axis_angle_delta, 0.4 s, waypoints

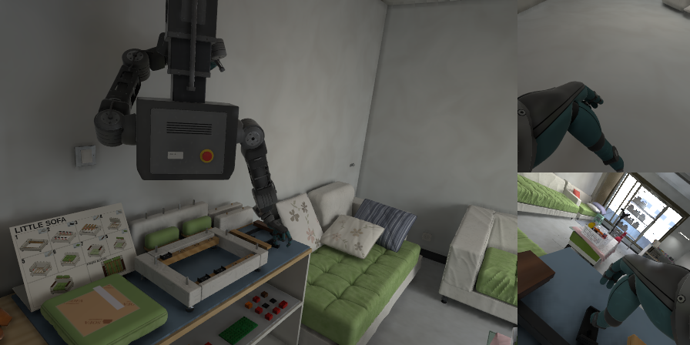R 322 -577 39, -15 -14 -98, -71 -67 21, 56, tips 15 11 124, 23 82 125, 6 82 125, -10 40 66. L 530 -138 912, 67 51 -54, -71 65 -27, 96, tips 15 12 123, 21 -106 124, 4 -106 125, -13 -107 122. Base. Camera -1217 148 864, 91 -33 -25, -31 -95 9

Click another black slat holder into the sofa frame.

right position: -1.9 -1.7 0.6; rotation: 0.94 -0.14 -0.32 0.2; gripper: 5.5; thumb: 0.1 0.0 0.0; index: 0.0 0.1 -0.1; middle: 0.0 0.1 0.0; ring: 0.0 0.0 -0.1
left position: 0.0 0.0 0.0
base: 0.0 0.0 0.0
